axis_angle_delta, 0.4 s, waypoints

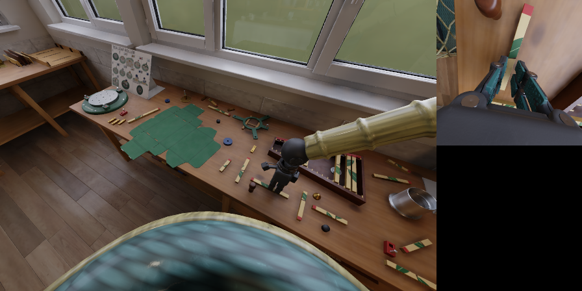R 482 -139 775, -1 -1 -100, 96 -27 0, 19. Base. Head 15 49. Camera 125 19 1392, 63 17 -76, 26 -97 0

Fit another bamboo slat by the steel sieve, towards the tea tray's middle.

position: 0.0 0.2 -1.5
base: 0.0 0.0 0.0
